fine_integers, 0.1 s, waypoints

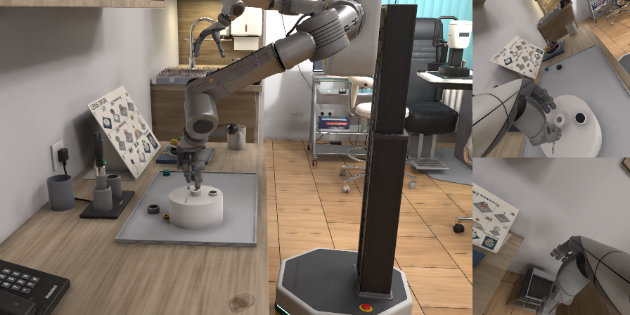R 634 -294 380, 0 0 -100, 100 -8 0, 104, tips 9 -10 133, 25 112 135, 7 113 135, -11 113 131. L 454 607 125, 0 0 -100, -56 83 0, 38, tips 14 -24 134, 25 -78 136, 7 -78 135, -11 -43 71. Base. Camera 118 1794 574, 18 -94 -30, -98 -19 1
63356,-29448,37983,23108,21251,17,10370,876,-998,13307,2488,11225,13492,651,11268,13535,-1136,11308,13135,45440,60722,12490,9172,-30039,2,3758,1420,-2392,13399,2540,-7759,13553,669,-7781,13533,-1059,-4322,7147,0,0,0

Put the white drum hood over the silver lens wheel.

63347,-29495,37976,23064,21303,22,10370,877,-993,13308,2491,11222,13493,654,11266,13535,-1140,11305,13136,45437,60372,12122,9174,-30038,8,3806,1392,-2316,13394,2540,-7835,13561,668,-7830,13516,-1059,-4317,7184,2,-4,0
